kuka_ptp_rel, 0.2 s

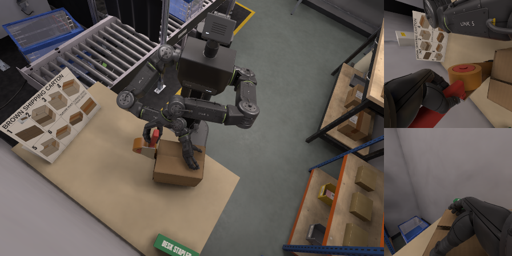R joints 59 29 -77 116 12 -50 114, 499 91 987, 13 79 -60, 98 -2 19, 81, tips 12 -10 103, 18 90 104, 3 89 105, -10 90 102, -23 88 85. L joints 108 5 -90 87 80 -61 -30, 531 -141 1127, 70 14 -70, 14 94 32, 14, tips 22 -26 104, 16 -56 106, 4 -50 105, -9 -44 100, -23 -47 91. Torso joints 715. Base. Camera 899 -40 1972, -50 5 -87, -21 96 18

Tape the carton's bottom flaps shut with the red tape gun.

L: PTP_REL {A1 0.09, A2 -0.42, A3 0.01, A4 -0.95, A5 0.81, A6 -0.71, A7 -1.49}
L: GRIP(0.3)
